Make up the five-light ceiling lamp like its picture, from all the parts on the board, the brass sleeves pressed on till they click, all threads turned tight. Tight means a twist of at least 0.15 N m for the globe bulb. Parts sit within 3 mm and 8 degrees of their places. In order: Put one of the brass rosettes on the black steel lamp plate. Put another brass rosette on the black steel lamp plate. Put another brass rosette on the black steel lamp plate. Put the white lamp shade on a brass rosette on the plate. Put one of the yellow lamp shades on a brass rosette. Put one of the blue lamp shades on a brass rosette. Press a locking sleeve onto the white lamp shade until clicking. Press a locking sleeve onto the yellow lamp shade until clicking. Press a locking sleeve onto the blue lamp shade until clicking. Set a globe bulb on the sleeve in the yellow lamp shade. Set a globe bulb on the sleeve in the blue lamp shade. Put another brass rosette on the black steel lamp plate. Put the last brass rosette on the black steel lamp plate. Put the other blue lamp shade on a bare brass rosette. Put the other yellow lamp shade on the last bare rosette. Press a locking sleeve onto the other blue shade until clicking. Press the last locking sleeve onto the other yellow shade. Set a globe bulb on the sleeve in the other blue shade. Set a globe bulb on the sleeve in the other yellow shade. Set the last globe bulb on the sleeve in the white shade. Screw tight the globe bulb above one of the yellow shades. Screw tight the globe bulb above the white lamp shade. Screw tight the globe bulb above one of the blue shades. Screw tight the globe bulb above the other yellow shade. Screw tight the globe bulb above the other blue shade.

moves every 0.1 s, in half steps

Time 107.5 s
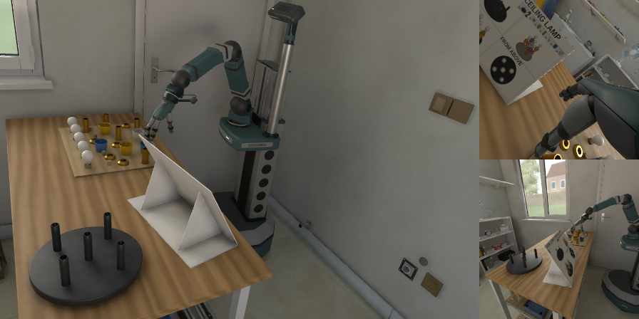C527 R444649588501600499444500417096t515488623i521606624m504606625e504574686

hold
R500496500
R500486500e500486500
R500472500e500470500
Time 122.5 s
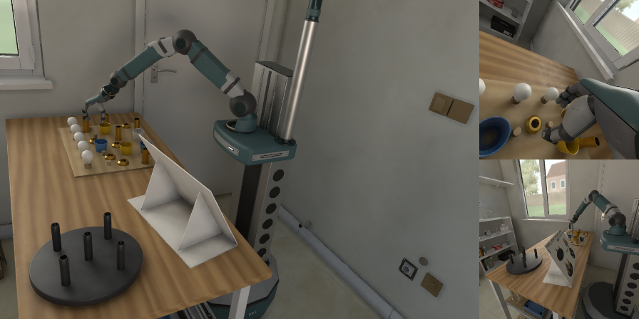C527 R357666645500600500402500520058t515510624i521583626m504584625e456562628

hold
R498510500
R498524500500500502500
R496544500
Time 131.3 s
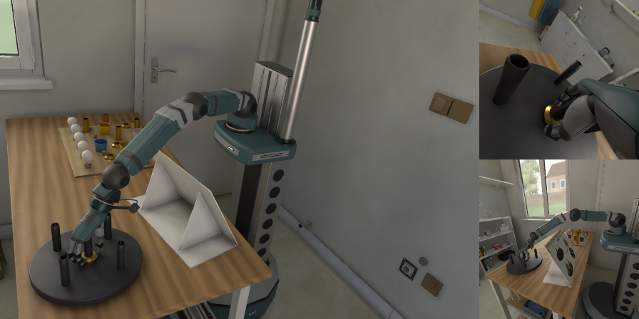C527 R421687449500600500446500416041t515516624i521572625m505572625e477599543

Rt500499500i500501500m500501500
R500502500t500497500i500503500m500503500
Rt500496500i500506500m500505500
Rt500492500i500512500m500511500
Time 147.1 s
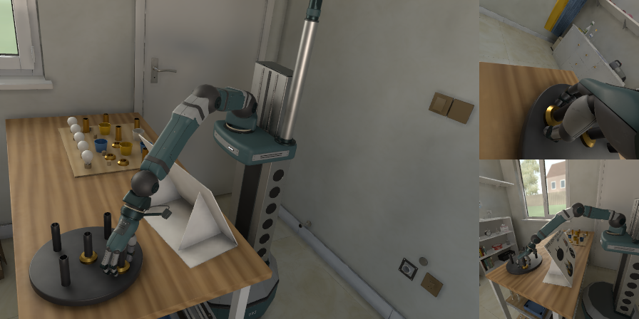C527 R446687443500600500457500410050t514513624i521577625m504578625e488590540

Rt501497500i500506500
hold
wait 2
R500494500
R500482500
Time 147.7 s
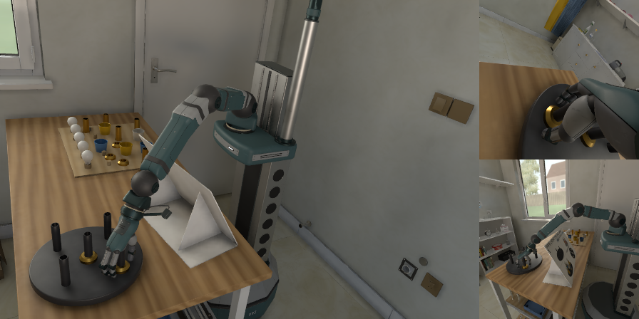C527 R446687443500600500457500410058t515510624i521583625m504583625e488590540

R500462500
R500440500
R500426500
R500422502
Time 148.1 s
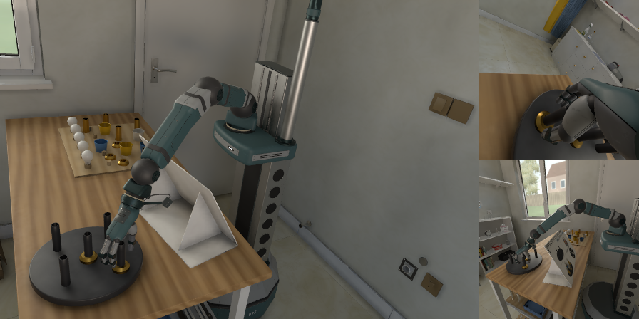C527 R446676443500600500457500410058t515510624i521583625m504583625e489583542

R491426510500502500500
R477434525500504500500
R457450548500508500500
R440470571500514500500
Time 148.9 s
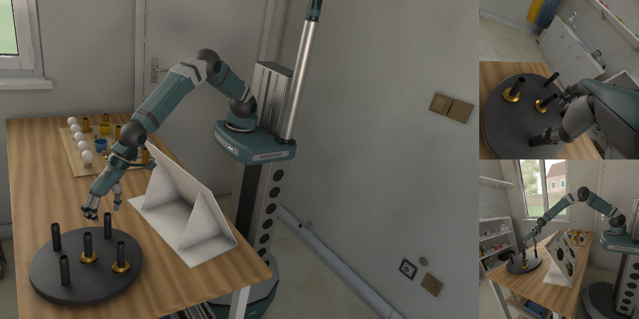C527 R426660468500600499443499418058t515510624i521583625m504583625e483564557

R428502614500522500500
R432504617502522500500
R434504619502522500500
R436504621502522500500
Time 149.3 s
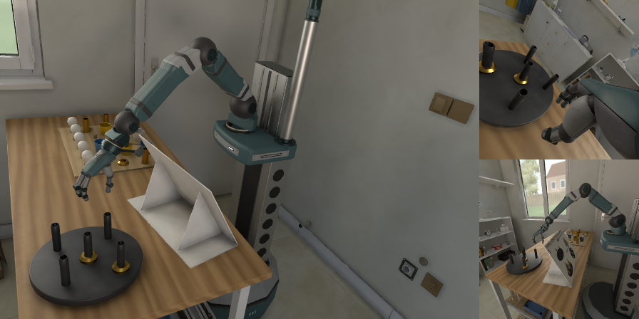C527 R412661493500600499430499428058t515510624i521583625m504583625e479557568

R440506623502522500500
R442506623502522500500
R445506625502524500500
R449506628500524500500
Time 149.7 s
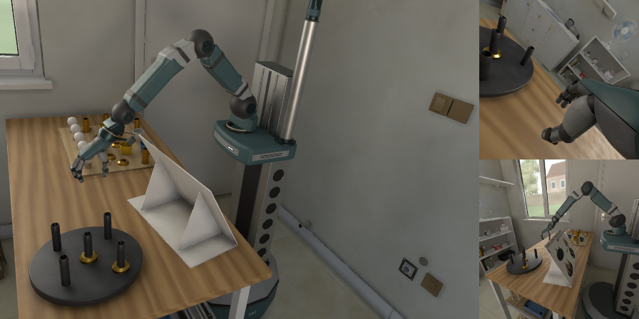C527 R400662518500600499419500441058t515510624i521583625m504583625e475553579

R453506628500524500500
R455508630502524500500
R459508632502524500500
R463508634502524500500
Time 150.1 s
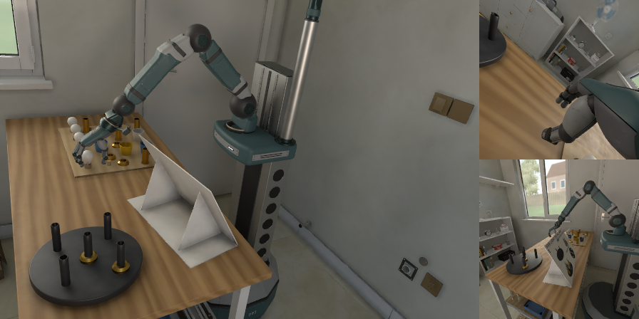C527 R391664545500600499410500456058t515510624i521583625m504583625e472550589

R467510634500526500500
R471512635500526500500
R477512635502526500500
R483514633502524500500
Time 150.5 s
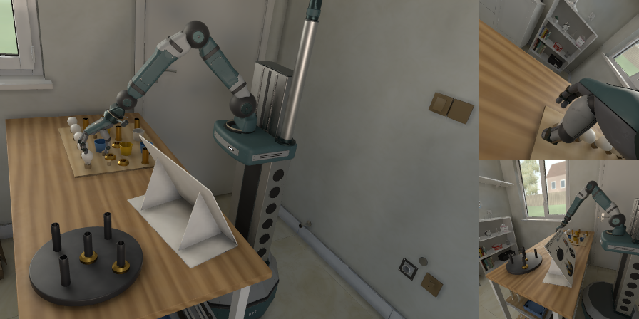C527 R385666572500600499403500474058t515510624i521583625m504583625e469549599

R489516630502524500500
R496518624500524500500
R500520614500522500500
R505522602500520500500
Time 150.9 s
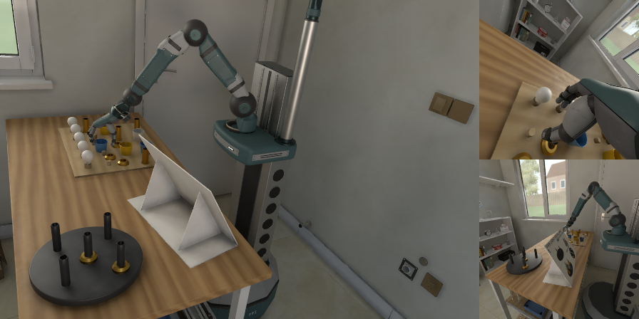C527 R383670597500600499400500492058t515510624i521583625m504583625e467549609

R508522583502516500500
R507522552502508500500
R505516528502504500500
hold
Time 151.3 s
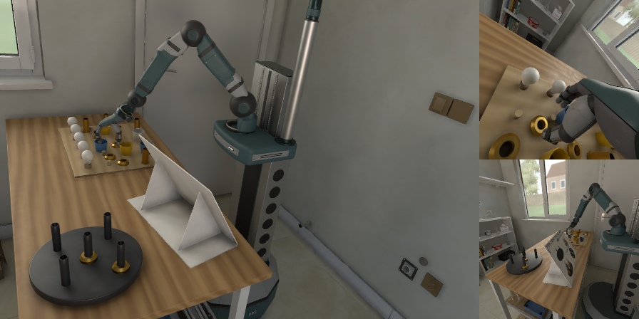C527 R385674609500600500400500500058t515510624i521583625m504583625e465551614

hold
R500500502
hold
Rt500513500i500488500m500489501
hold
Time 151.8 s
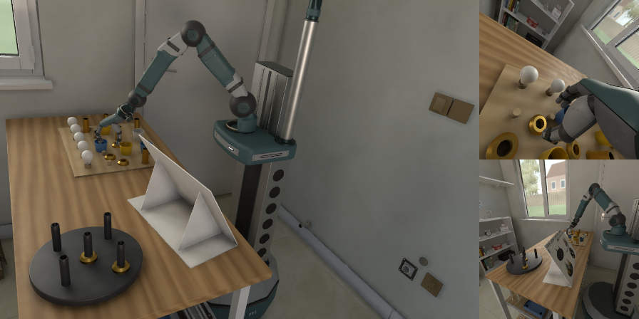C527 R385675610500600500400500500054t515512624i521581625m504581625e465551614

Rt500513500i500488500m500488500
Rt500499500i500499500m500499500
Rt500504499i500497499m500498499
Rt500503500i500495500m500495500
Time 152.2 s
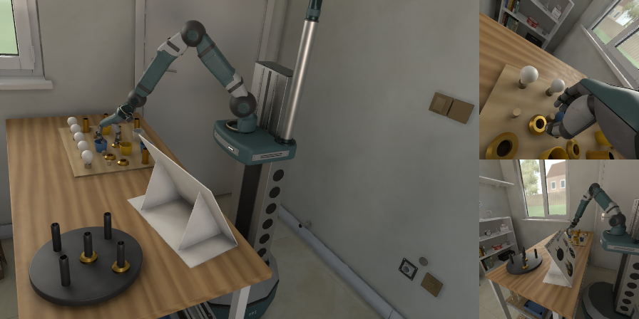C527 R385675610500600500400500500034t515522624i521571625m504572625e465551614

Rt500504500i500496500m500495500
Rt500503500i500497500m500496500
Rt500503500
Rt500509498i500495499m500497499
Rt500501500i500499500m500499500
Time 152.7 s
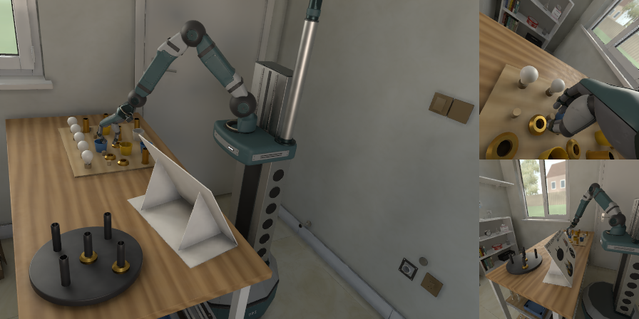C527 R385675610500600500400500500023t515528624i521566625m504566625e465551614

Rt500506498i500496499m500497499
R502506500t500497501i500502501m500501501
R502518500
R502530500500500498500
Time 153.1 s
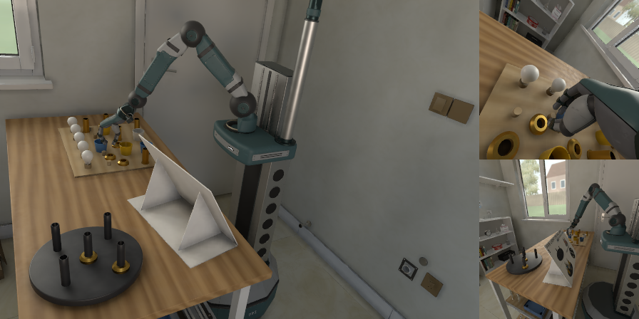C527 R385676610500600500400500500021t515529624i521565625m504566625e464552614

R502536502m500501500
R502538502
R502538500
R500534500
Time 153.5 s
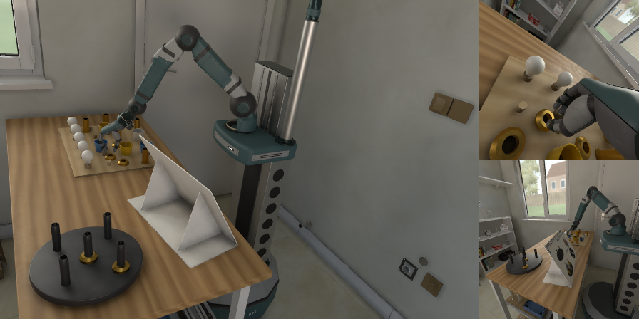C527 R385684610501600500400501500024t515528624i521566625m504566625e460556614

R500530500
R496522496
R491512488500498500500
R487506481500496500500
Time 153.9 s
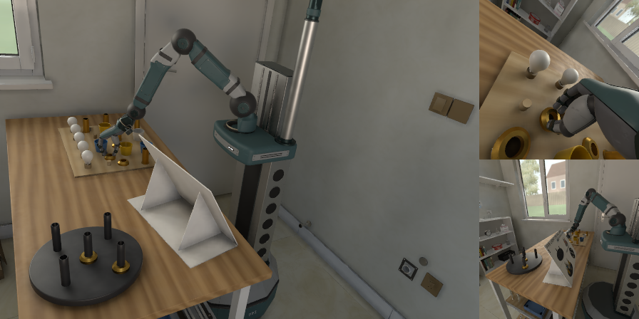C527 R384688609500600500400500499024t514527624i521566625m504566625e457560613

R485506481
R487506485500498500500
hold
Rt503502500
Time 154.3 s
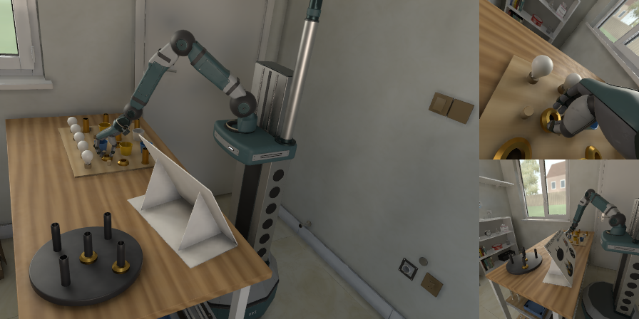C527 R382688606501600500400501497025t513526624i521566625m504566625e456561612

Rt504502500
hold
R500500498t504488500i500512500m500512500
R500488498t504480500i500517500m500517500
R502466500t503478500
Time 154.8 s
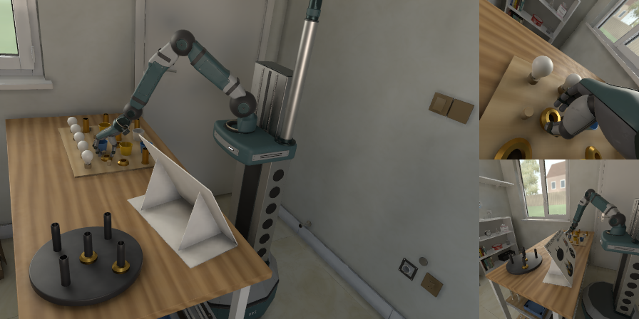C527 R382688606501600500400501497035t516522624i521572626m504572626e457560612

R502440502t499490500
R502438502t498499500
R502452500t498503500
R500472500t499503500
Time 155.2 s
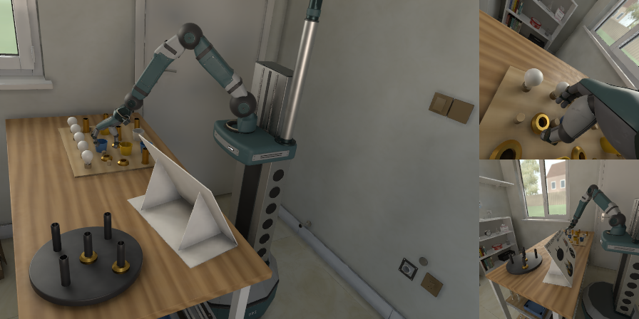C527 R382676606500600500400500497060t516509624i521583625m504583625e463553612

hold
R500498500
hold
hold
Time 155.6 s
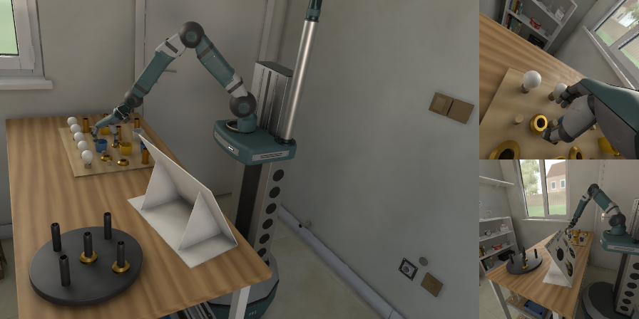C527 R382675606501600500400501497058t516510624i521583625m504583625e464552612

R500510502
R500522502500500502500
R500542502
R500556500
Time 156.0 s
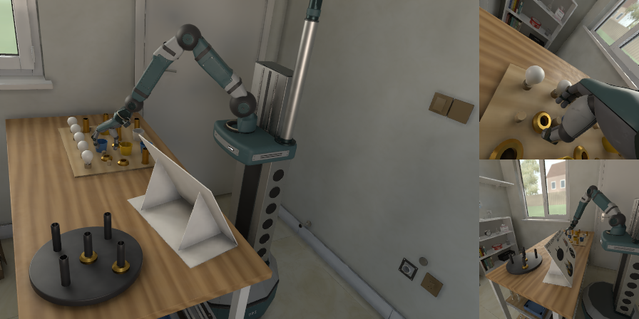C527 R382681607500600500400500497058t516510624i521583625m504584625e461555612

R500558500
R500552500
R502540500
R502526500
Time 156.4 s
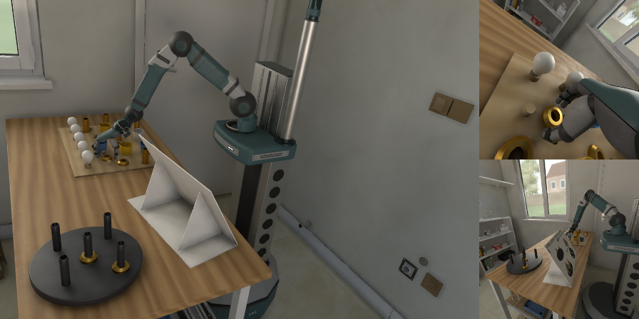C527 R382691607500600500400500497058t516510624i521583625m504584625e455562612

R500514500
hold
Ri500501500
Rt499500500
Rt499505500i500495500m500495500
hold
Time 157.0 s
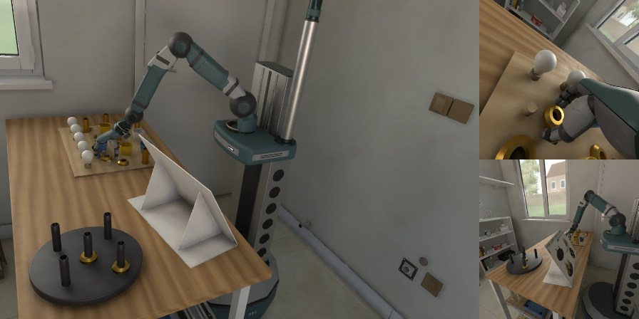C527 R382692607499600500400499497057t515510624i521582625m504583625e454563612

Rt500505500
Rt500505500i500495500m500495500
Ri500495500m500495500
Rt500505500i500495500m500495500
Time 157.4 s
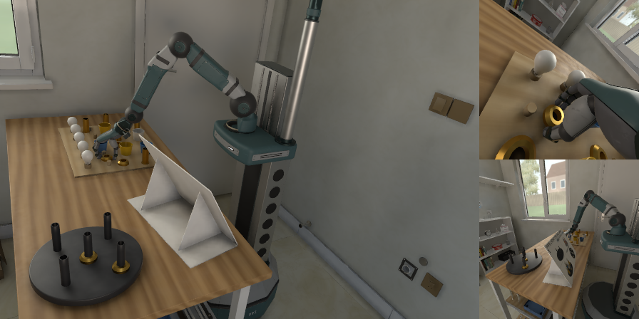C527 R382692607500600500400500497048t515514624i521578626m504576625e454563612

Rt500505500i500495500m500495500
Rt500505500i500494500m500495500
Rt500501500m501500500
Ri500494500m500501500
Rt500504499i500497499m500498499
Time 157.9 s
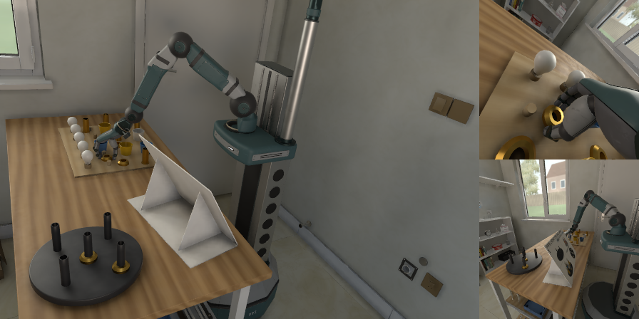C527 R382692607499600500400499497044t515514625i521573626m504573625e454563612

Rt501511499i500494499m500495499
Rt501517498i500490498m500494499
Rt501518497i500489498m500494499
R502502500t501518497
R500490500i499489497m500493498
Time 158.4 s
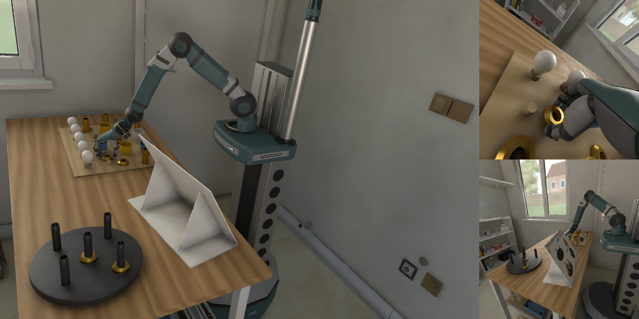C527 R382692607499600500400499497040t515516624i521572626m504571625e455563612

R504476498
R515454487500498500500
R532440472500494500500
R543434450500490500500
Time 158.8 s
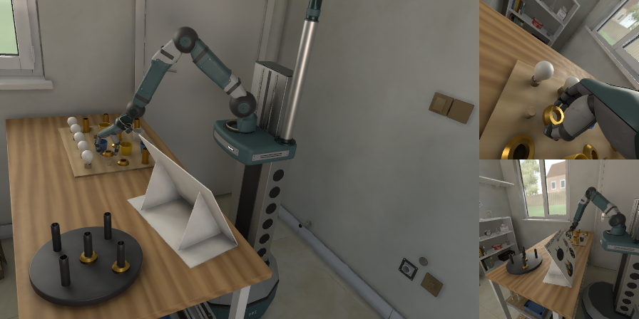C527 R386683604499600500400499495040t515516624i521572625m504571625e461556611

R549436434500486500500
R552440417500482498500
R551442404500478498500
R549444394500476498500
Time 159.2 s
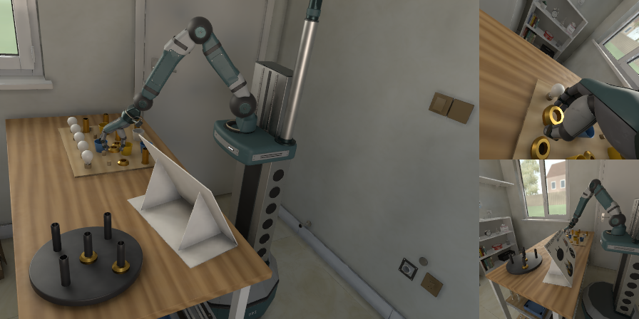C527 R396670588499600500402499482040t515516624i521572625m504571625e473545605

R546448388500474498500
R542454382500472500500
R538458378498472500500
R537462374498474498500
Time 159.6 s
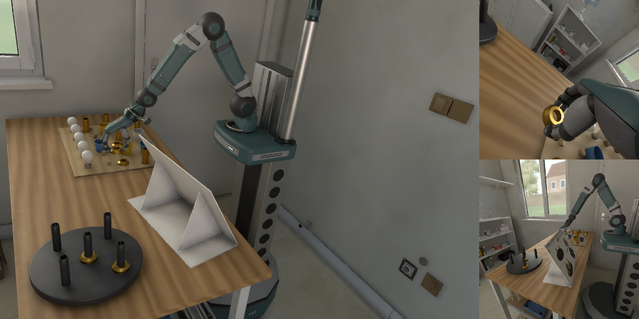C527 R406660565499600500407499463040t515516624i521572625m504571625e484539599

R535466374498474498500
R533470372500472500500
R531472369500472500500
R529478367498474500500
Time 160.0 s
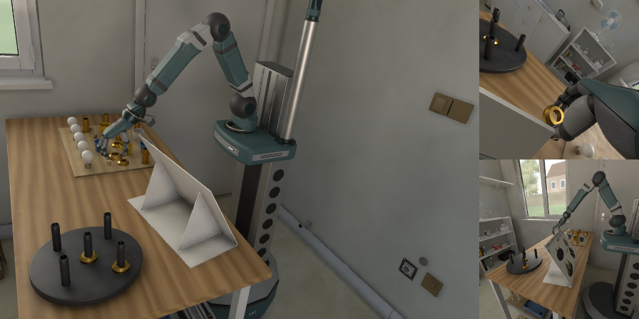C527 R412653539500600501416500445040t515516624i521572625m504571625e488539592

R527482367498476500500
R527486365498478500500
R527490365498478500500
R527496367500478500500
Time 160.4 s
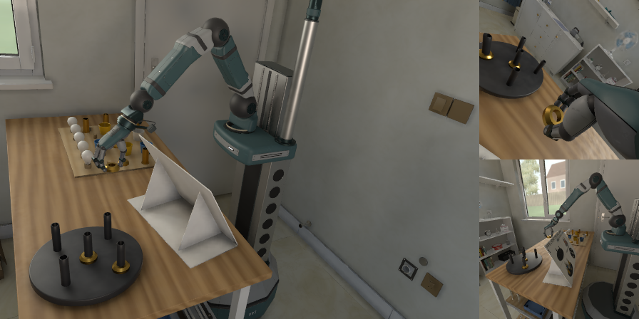C527 R418650512500600500427500432040t515516624i521572625m504571625e487543581

R527502371500480500500
R526508379498482500500
R526512387498484500500
R525520399498486500500
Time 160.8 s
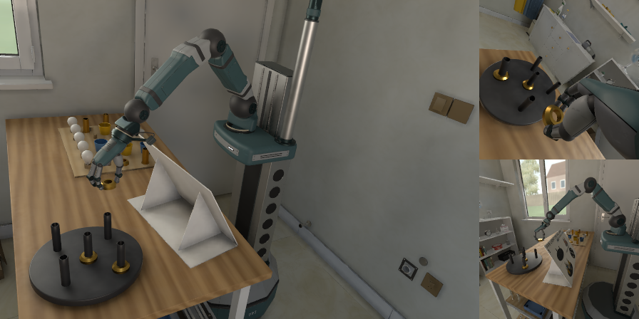C527 R423651487500600501437500423040t515516624i521572625m504571625e486551569

R524526415498488500500
R519526443
R512522469498496500500
R507512486
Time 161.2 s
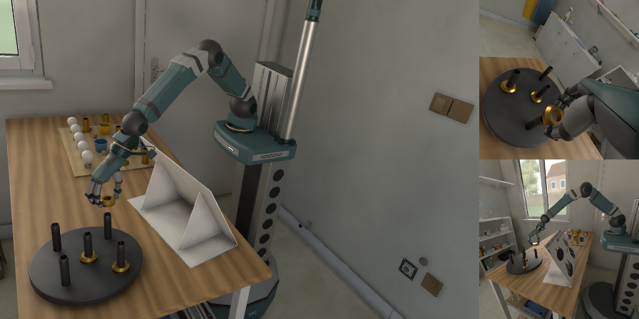C527 R427656475500600500441500419040t515516624i521572625m504571625e485558561

R502504494
hold
hold
R500510500
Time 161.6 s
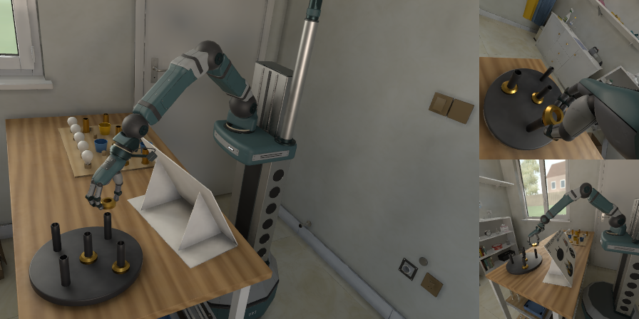C527 R427657474500600500442500419040t515516624i521572625m504571625e485559561

R498520500
R498532500
R498536500
R500532500
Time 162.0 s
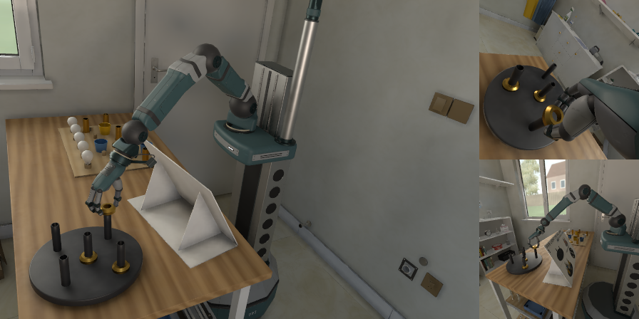C527 R427663474500600500441500419040t515516624i521572625m504571625e483562559

R500528500t500518497i500489498m501493498
R500536500502500498500
R498548498504500496500
R498560496506500494500
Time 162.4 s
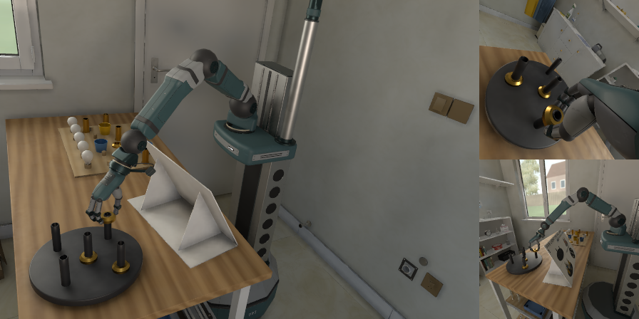C527 R427671473501600502441502419040t514516624i521572625m504571625e481566556

R498566498508500494500
R498560498
R498550500
R500534500
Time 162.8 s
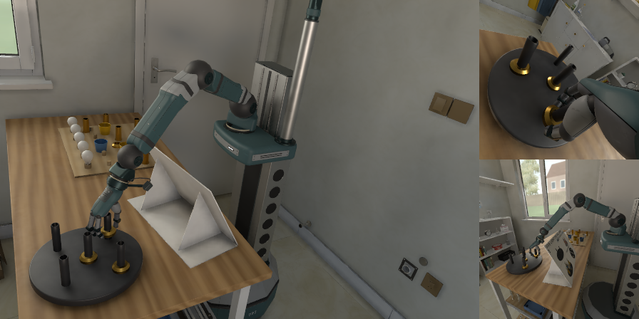C527 R426684473504600505442507419040t514516624i521571625m504571625e479575552

R500524500
R500512500
hold
R500500500
